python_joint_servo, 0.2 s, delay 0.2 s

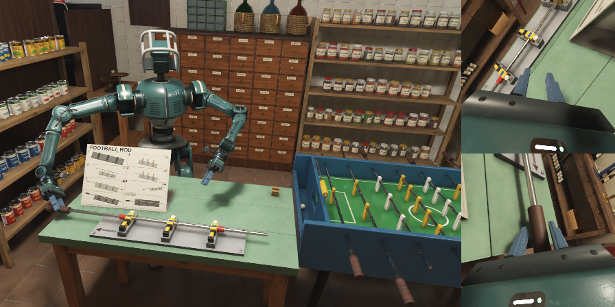R joints 76 78 -129 65 -142 -36 -9, 473 -573 46, 81 27 -53, 59 -35 73, 42. L joints 81 31 -96 70 114 -34 101, 635 62 157, 37 -65 -67, -87 2 -50, 32. Torso joints 491. Base. Camera 1837 -345 927, -82 37 -44, 39 92 4
right.servo_j([1.320, 1.358, -2.259, 1.127, -2.478, -0.632, -0.149])
right.gripper.move(0.042)
left.servo_j([1.421, 0.540, -1.681, 1.230, 1.986, -0.596, 1.765])
left.gripper.move(0.032)
torso.move(0.491)
base.move(0.000, 0.000, 0.000)

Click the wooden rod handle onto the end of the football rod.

right.servo_j([1.327, 1.529, -2.230, 1.381, -2.399, -0.644, -0.334])
right.gripper.move(0.080)
left.servo_j([1.420, 0.538, -1.679, 1.225, 1.988, -0.598, 1.761])
base.move(0.000, 0.000, -0.001)
